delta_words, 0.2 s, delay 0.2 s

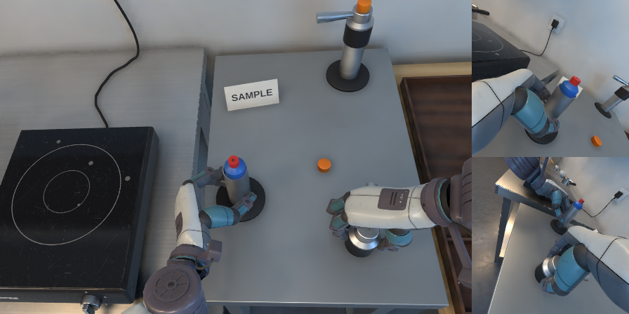R 161 660 218, 0 100 0, -91 0 42, 45, tips 21 22 153, 30 88 155, 5 87 154. L -59 650 315, 65 50 57, 66 1 -75, 37, tips 22 -28 153, 30 -85 155, 6 -86 155. Camera 703, -8 86 51, 100 9 0

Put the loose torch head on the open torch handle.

R left 25 up 62 away 11 cw 1 close 15t502531493i500479494m501488496 L right 0 tipaway 0 close 15t504470492i500519495m500511497
